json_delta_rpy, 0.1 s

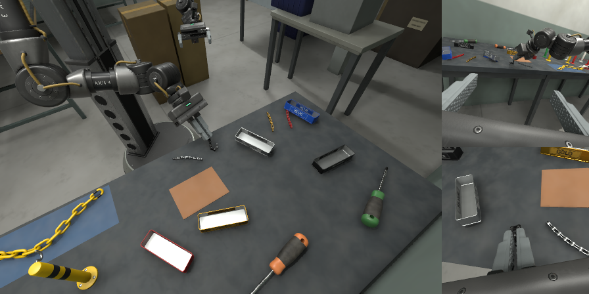R 501 -333 48, 62 -34 -70, -48 -88 0, 6. L 340 94 133, 38 -92 -7, -92 -38 0, 110. Camera 668 -718 507, -19 59 -78, 97 23 -6

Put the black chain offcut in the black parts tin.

{"right": {"position": {"x": 7.5, "y": -3.3, "z": 14.9}, "rotation": {"roll": 0.1, "pitch": 0.2, "yaw": 2.1}, "grip": 0.00}}
